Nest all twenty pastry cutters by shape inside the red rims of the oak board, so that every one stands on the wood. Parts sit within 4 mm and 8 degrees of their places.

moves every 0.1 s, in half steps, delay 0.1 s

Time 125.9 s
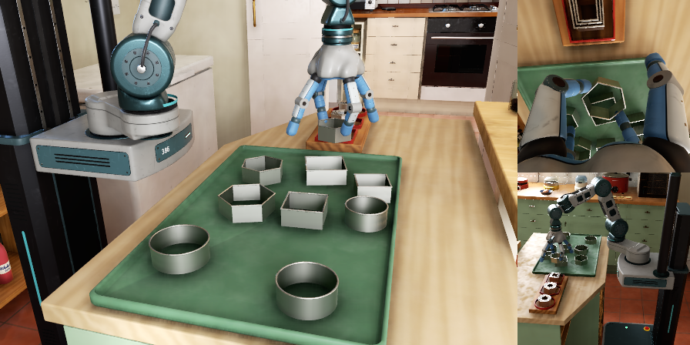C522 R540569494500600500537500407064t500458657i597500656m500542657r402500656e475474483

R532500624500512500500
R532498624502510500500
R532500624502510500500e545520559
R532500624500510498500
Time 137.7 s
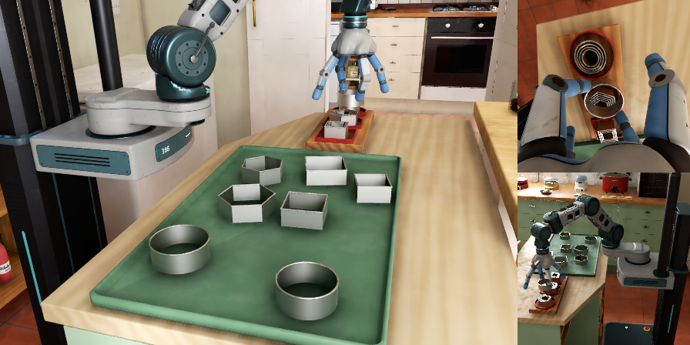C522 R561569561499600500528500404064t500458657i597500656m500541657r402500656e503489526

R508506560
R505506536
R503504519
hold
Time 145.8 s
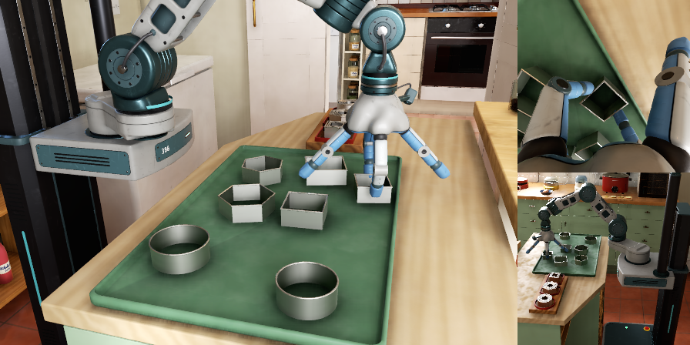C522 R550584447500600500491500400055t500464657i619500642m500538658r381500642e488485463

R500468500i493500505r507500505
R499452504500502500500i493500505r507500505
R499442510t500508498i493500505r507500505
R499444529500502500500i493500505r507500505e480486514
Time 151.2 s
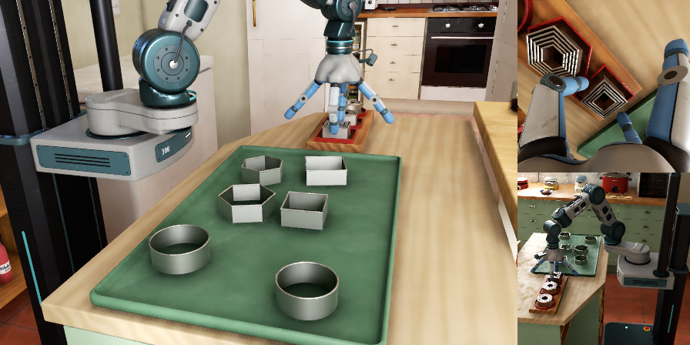C522 R546577523500600500469500405077t500452658i622500640m500548658r380500642e486477498

R483476444
R474488415
R467496395
R464500383500498502500
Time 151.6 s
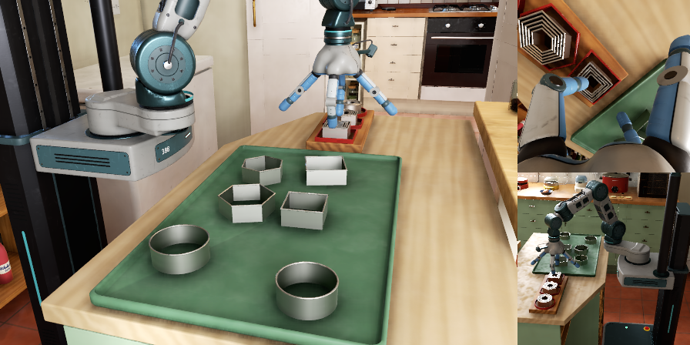C522 R542573509501600500469500405077t500452658i624500638m500548658r377500639e479474489

R463500379
R463500377500498500500
R463500379
R463500379
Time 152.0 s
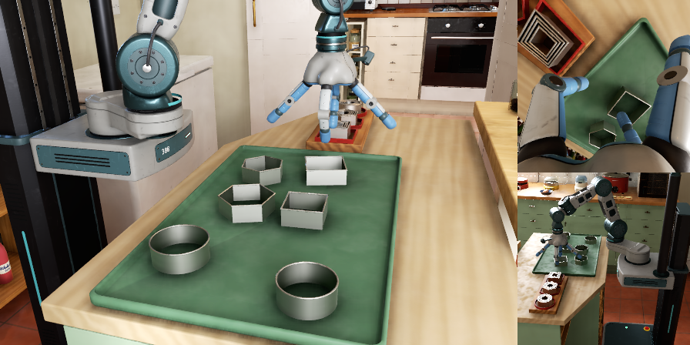C522 R534573483500600500471501404077t500452658i624500638m500548658r376500639e470472477

R463500379500498502500e467502450
R463500379e470504449
R463500379498498500500
R465500380498498500500
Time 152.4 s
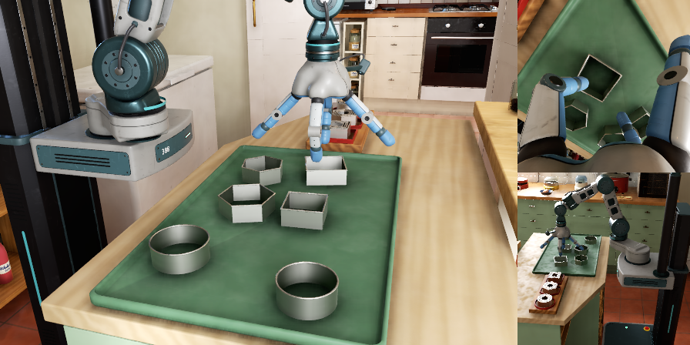C522 R526573457500600501472501404077t500452658i624500638m500548658r376500639e463473467

R465502386
R468508397
R475514419
R483520444
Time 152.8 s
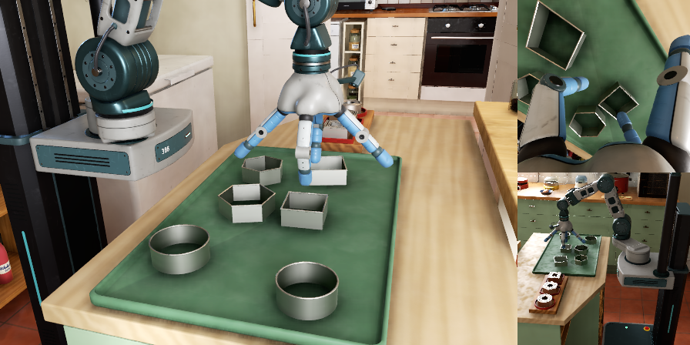C522 R519574434500600500473500404077t500452658i624500638m500548658r376500639e461474459

R488522464
R493518480
R498512491
R500506498500498500500
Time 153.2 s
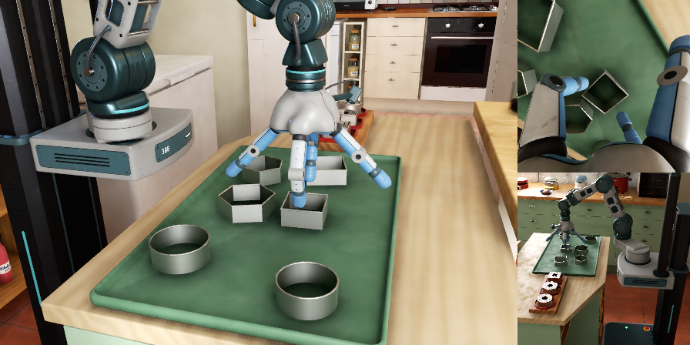C522 R517578427500600500473500404077t500452658i624500638m500548658r376500639e462476456

hold
hold
R500514502
R500528502
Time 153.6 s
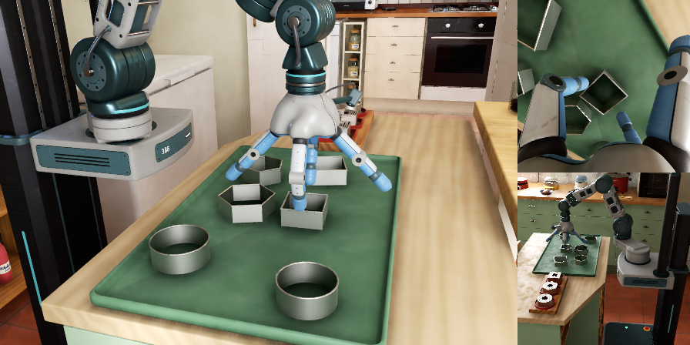C522 R517579427500600500474500404077t500452658i624500638m500548658r376500639e463476455

R502530500498500500500
R500522500
R500512502
hold
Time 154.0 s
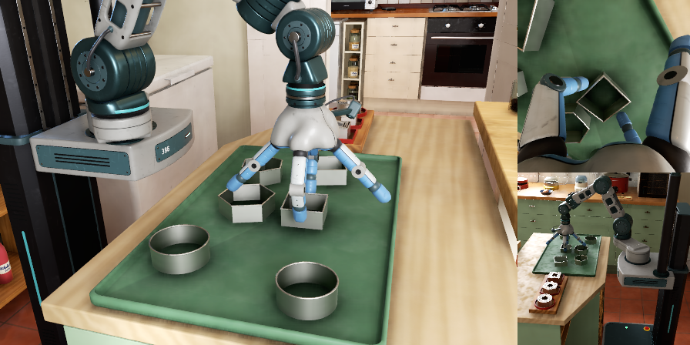C522 R517584427500600500473500404077t500452658i624500638m500548658r376500639e465477455

hold
hold
Rt500506500m500495500
hold
Rt500506500m500495500
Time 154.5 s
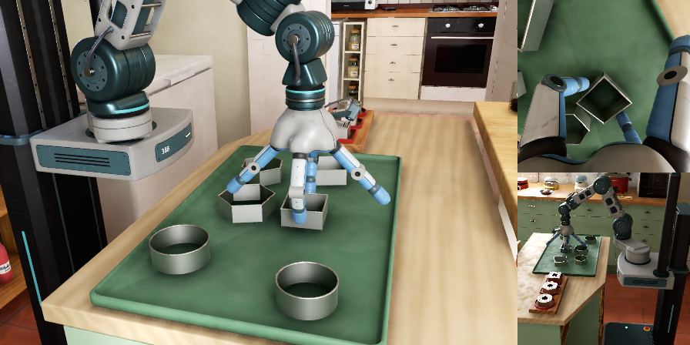C522 R517584427500600499473500404069t500457658i624500638m500545658r376500639e465477455

Rt500506500m500495500
Rt500502499m500498499
Rt500504498i498500502m500493498r501500501
Rt500507498i495500505m500488497r504500504
Rt500508498i493500506m500486497r507500506
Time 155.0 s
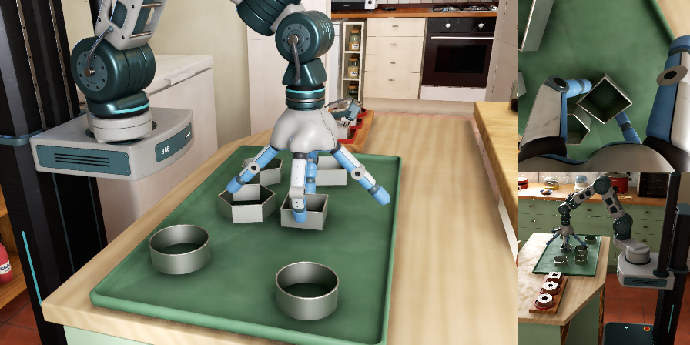C522 R517584427500600499473500404065t500459657i623500639m500543657r377500639e465477455

R500488500i493500506r507500506
R500468500t500508498i493500505r507500506
R501452502i493500505r507500505
R502442509i493500505m500487496r506500504
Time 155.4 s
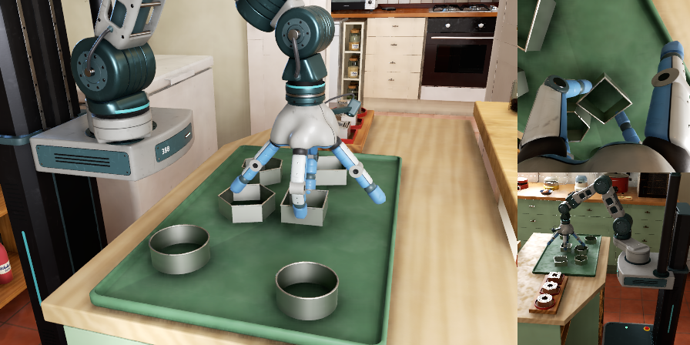C522 R517580427500600499473500404064t500460657i614500646m500543657r385500646e462476456

R508446527i493500505r505500503
R516458551i493500505r507500504e488490524
R523474578501502502500i495500503r507500504
R531488599i499500500r507500504
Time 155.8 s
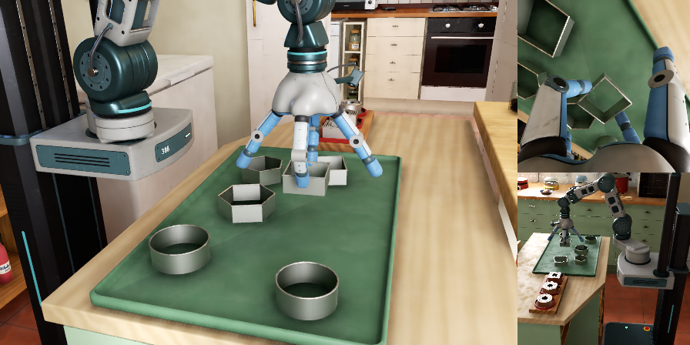C522 R519570435500600499473499404064t500459657i606500652m500542657r393500651e459473461

R536498610500502500500i501500499r507500504
R535500614500502500500i498500501
R533500614i496500502r504500502
R535500614
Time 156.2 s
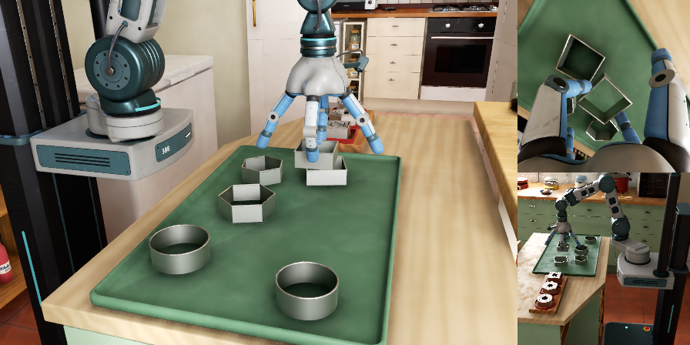C522 R527569458500600499471499404064t500459657i605500652m500542657r400500655e464472471

R535500614502502500500
R535500614i497500502r501500500
R535500612
R535500614500502500500e535510540
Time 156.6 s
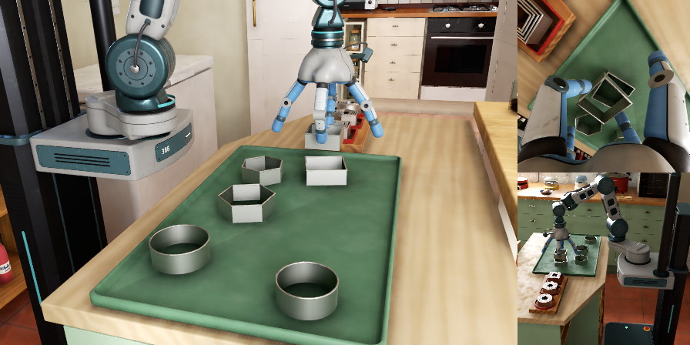C522 R534569483500600500470500405064t500459657i601500655m500542657r402500656e471472480

R535500614i500500499e537512542
R532500611
R533500607502500499500
R530502594i497500501
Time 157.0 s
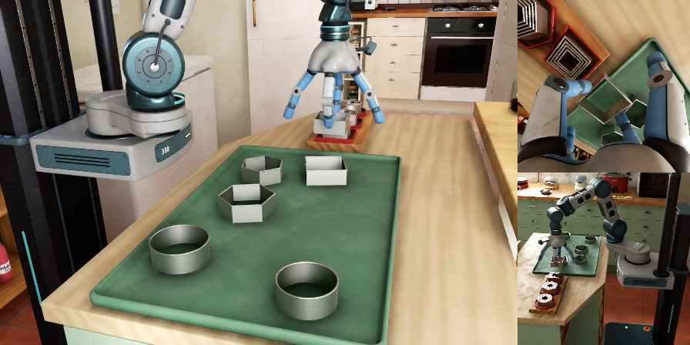C522 R541569507499600499469499405064t500459657i600500655m500542657r402500656e479474490

R523504572500502498500
R516506551
R509504531
R504504516
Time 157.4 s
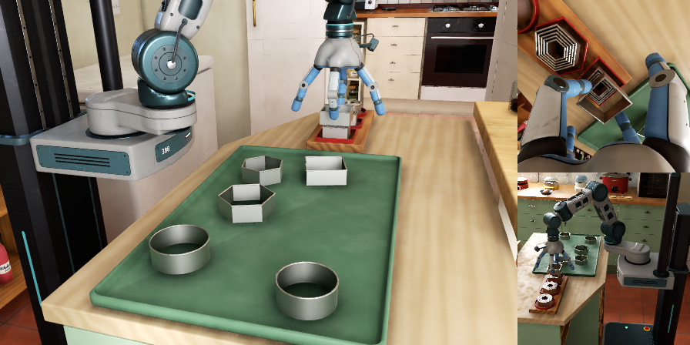C522 R546570521500600499468499405064t500459657i597500655m500542657r402500656e484476497

hold
R501500502
hold
hold
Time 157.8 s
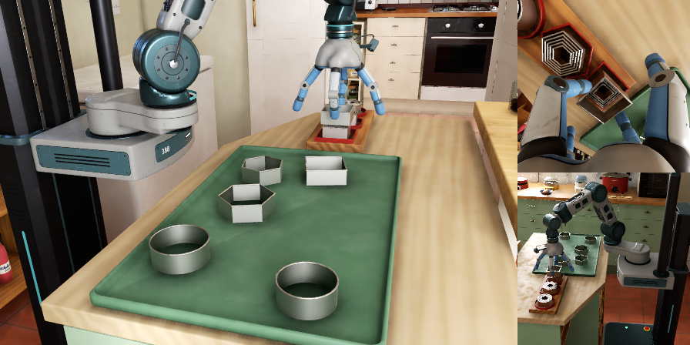C522 R546571522500600500468500405064t500459657i597500656m500542657r402500656e485476497

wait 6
R500504502
R500510502
R500518502
R500526502
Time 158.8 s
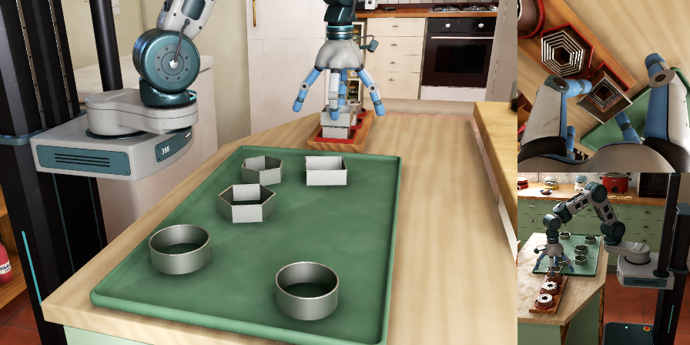C522 R546572523500600500468500405064t500459657i597500656m500542657r402500656e486477498

R498534500
R500536500
R500528500
R500518500
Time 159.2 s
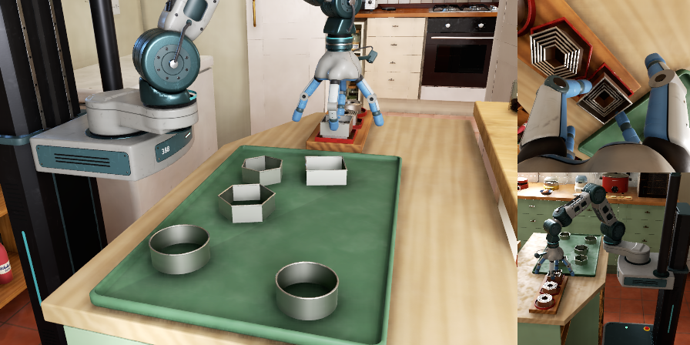C522 R546579523500600500468500405064t500459657i597500656m500542657r402500656e488478499

R500508500
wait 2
Rt500504499m500493499
Rt500501500m500500501
Rt500498500m500502500
Rt500496500m500504500
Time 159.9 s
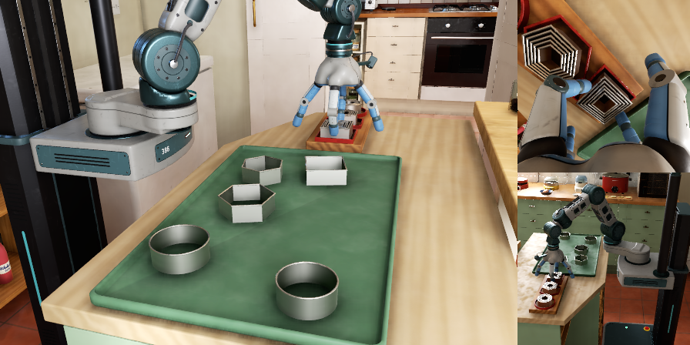C522 R546581523500600500468500405067t500458657i597500656m500544658r402500656e488479499

Rt500491500i508500496m500507500r492500496
Ri514500492r485500492
Ri519500488m500504500r485500491
Rt500499500i517500489m500501500r486500490
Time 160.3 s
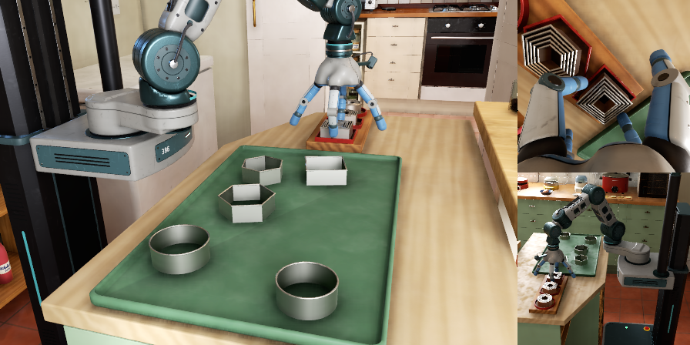C522 R546581523500600500468500405081t500450657i609500649m500550658r390500649e488479499

R500490500i512500491r488500490
R500472500i507500494r490500492
R497462489500498500500i505500496r494500496
R493466471500496500500r497500498
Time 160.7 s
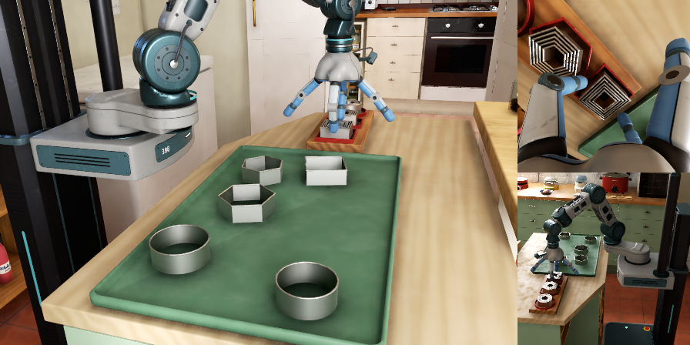C522 R546576522500600500469500405082t500450657i622500640m500550658r377500639e486477498

R487476445500492500500r499500499
R478488418500488502500r499500499
R472496400500486502500
R470500391500486500500
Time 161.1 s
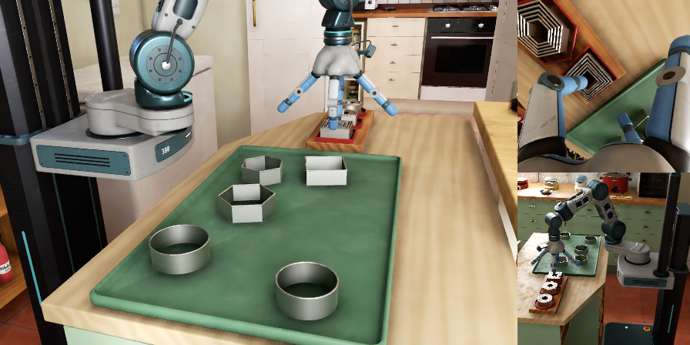C522 R542573506500600500477500403082t500450657i624500638m500550658r376500638e480474489

R468500389500486500500
R467500386500484500500
R471502394500486502500
R474508407500488502500e478504457
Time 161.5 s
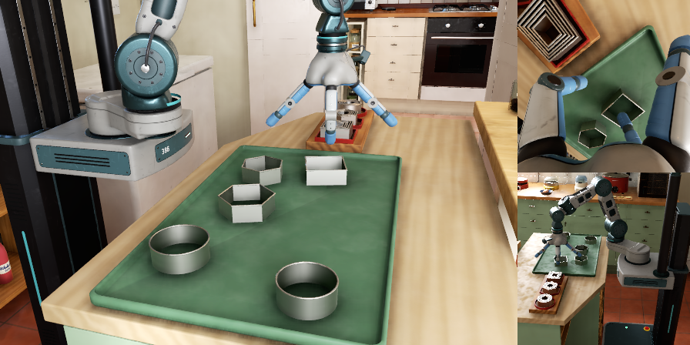C522 R535573483500600500488500401082t500450657i624500638m500550658r376500638e472473478

R479516427500490502500
R484522449498494500500
R493522469498496500500
R496518484
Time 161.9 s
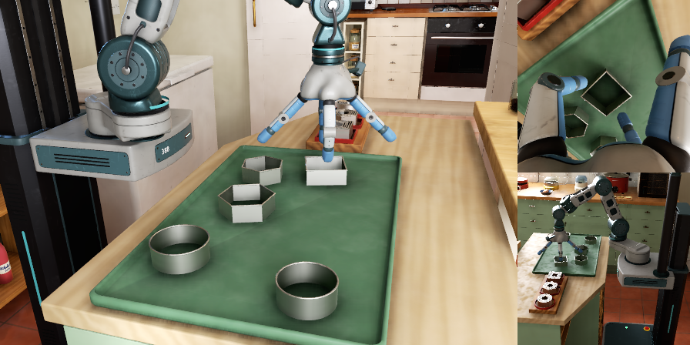C522 R532577471500600500493500400082t500450657i624500638m500550658r376500638e470474473

R498510491
R499504498
hold
hold
hold
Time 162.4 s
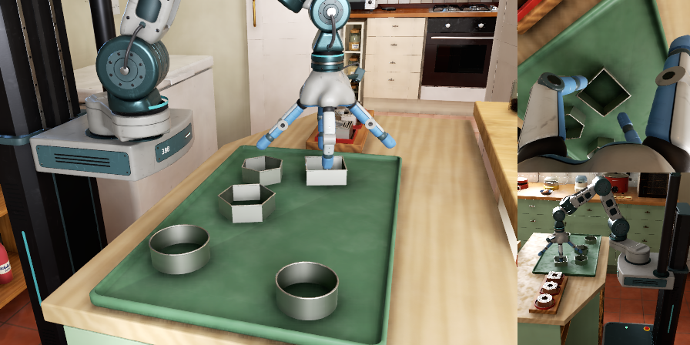C522 R531578470500600500494500400082t500450657i624500638m500550658r376500638e471474473

R502506500t500498500m500502500
R502514500
R502522500t500498500
R500526500502498499500
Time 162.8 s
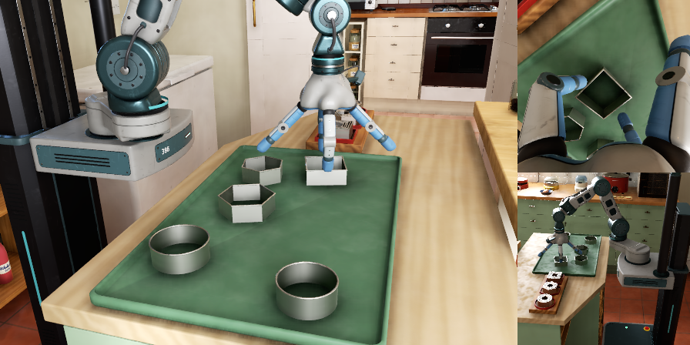C522 R532581470500600500494500400085t500448657i624500638m500552658r376500638e472475473

R500522500
R500514500500500500500
hold
hold
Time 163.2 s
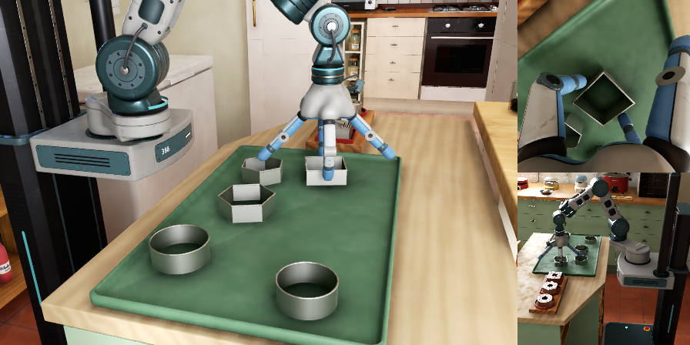C522 R532584470500600500494500400085t500448657i624500638m500552658r376500638e474476473

hold
Rt500505500m500495500
hold
Rt500505500m500495500
Rt500505500m500495500
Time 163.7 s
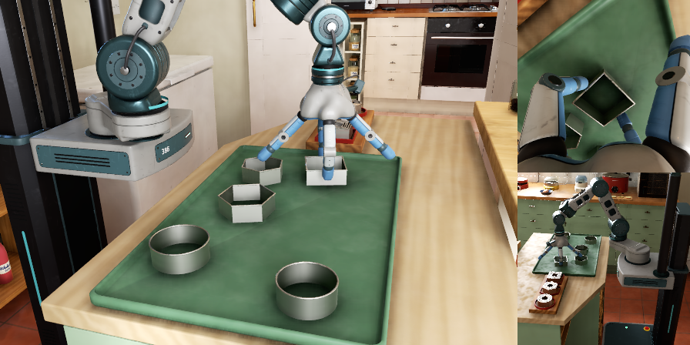C522 R532584470500600500494500400076t500453657i624500638m500548658r376500638e474476473

Rt500501500m500499500
Rt500503499m500495499
Rt500506499i497500503m500490498r503500503
Rt500508498i493500506m500486497r507500506
R500496500i493500506r507500506
R500480500t500509498i493500505m500486497r507500505
R500460500i493500505r507500505
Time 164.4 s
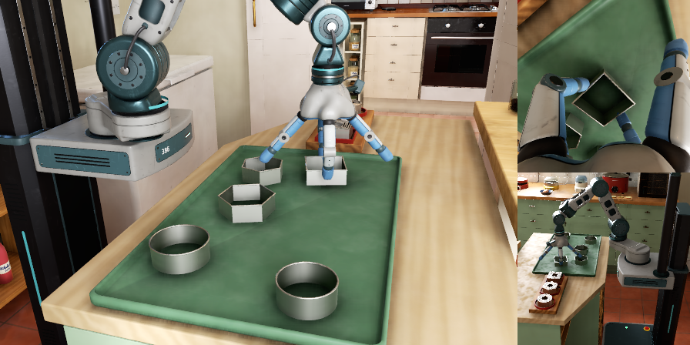C522 R532584470500600500494500400073t500454657i618500644m500546658r382500644e473475473

R500446506i493500505r507500505
R504442517500502500500i493500505r507500505
R514450543500508500500i493500505r507500505
R521464571500512500500i493500504r507500504
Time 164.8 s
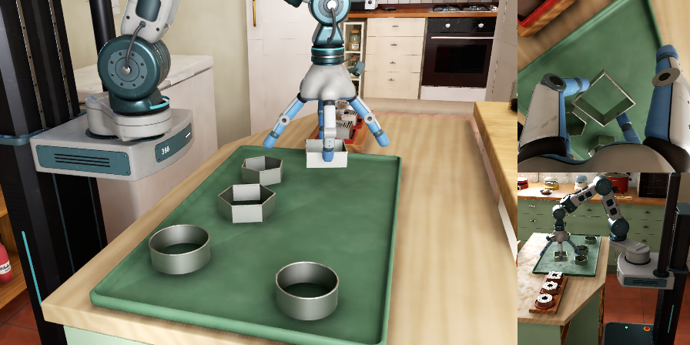C522 R532573473501600500493500400073t500454657i609500650m500546658r391500650e469473475

R530480601500514500500i494500503r506500504
R534494618500516502500
R536500627500518502500i495500503r504500502
R536500627500518500500i494500503r500500499
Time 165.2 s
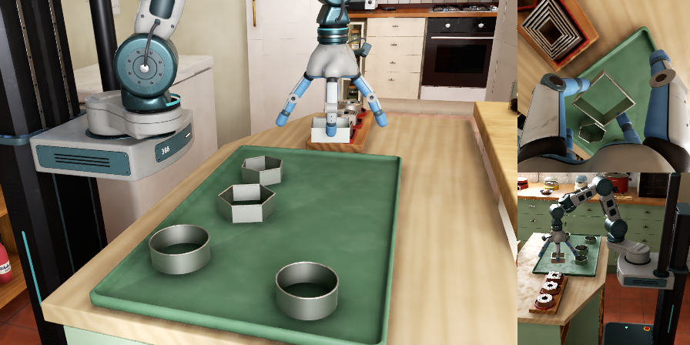C522 R539569495500600500481500402073t500454657i603500653m500546658r397500654e476473485

R531502613500516500500e541514550
R525504595502512500500i498500501r502500501
R518504568502508499500i499500500r505500502
R513506547500506498500
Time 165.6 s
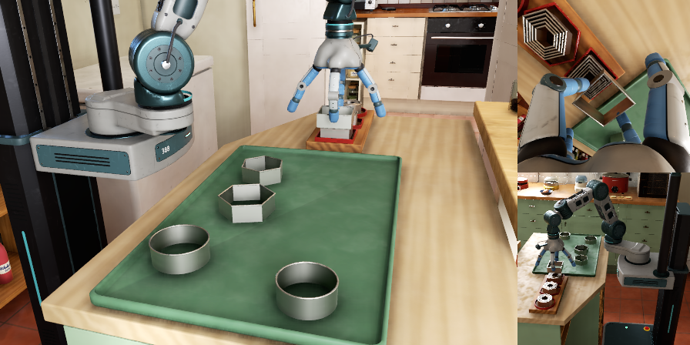C522 R545570517499600500471500404073t500454657i598500656m500546658r399500654e483476495

R508504525
R505504512
hold
hold
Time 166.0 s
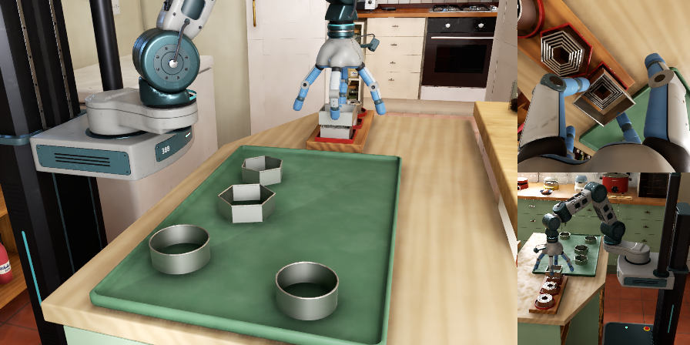C522 R547571522500600500469500405073t500454657i597500656m500546658r403500655e485476497

hold
hold
hold
R500500500500502500500
hold
